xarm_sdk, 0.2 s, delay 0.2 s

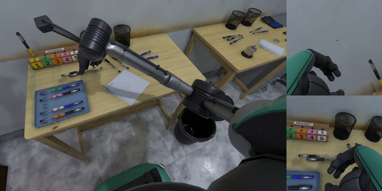R 542 6 879, 8 42 -90, 94 -34 -7, 16, tips 15 31 125, 24 63 126, 6 62 126, -10 40 66, -22 39 59. L 643 277 942, 70 -6 -71, -71 -17 -68, 24, tips 15 -27 125, 24 -66 125, 6 -66 125, -10 -41 66, -21 -39 59. Base. Head -24 46. Camera 151 -32 1228, 49 -28 -83, -40 -91 8
right.set_servo_cartesian([541.9, 5.6, 878.8, -175.3, -25.1, 68.2])
right.set_gripper_position(141)
right.move_thumb(15.2, 31.5, 124.6)
right.move_index(23.5, 62.6, 125.8)
right.move_middle(5.9, 62.2, 125.7)
right.move_ring(-9.9, 39.9, 66.1)
right.move_little(-21.6, 39.0, 59.3)
left.set_servo_cartesian([642.6, 276.9, 941.7, -136.4, -9.4, -85.4])
left.set_gripper_position(213)
left.move_thumb(15.1, -27.0, 124.5)
left.move_index(24.1, -66.2, 125.3)
left.move_middle(6.4, -66.0, 125.3)
left.move_ring(-10.0, -40.6, 66.3)
left.move_little(-21.0, -39.1, 59.3)
base.move(0.0, 0.0, 0.0)
head.move(-24.0, 46.1)

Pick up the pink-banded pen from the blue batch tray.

right.set_servo_cartesian([551.2, 75.3, 847.3, -179.8, -8.5, 84.5])
right.set_gripper_position(145)
right.move_thumb(15.3, 31.3, 124.3)
right.move_index(23.5, 62.8, 125.5)
right.move_middle(5.8, 62.3, 125.8)
right.move_ring(-10.1, 40.0, 66.1)
right.move_little(-21.1, 38.9, 59.9)
left.set_servo_cartesian([625.1, 293.2, 935.9, -149.2, -32.8, -67.2])
left.set_gripper_position(211)
left.move_thumb(15.2, -26.9, 124.6)
left.move_index(24.1, -65.7, 125.4)
left.move_ring(-10.1, -40.6, 65.9)
left.move_little(-21.3, -39.0, 58.7)
base.move(0.1, 0.0, 0.0)
head.move(-23.9, 46.0)
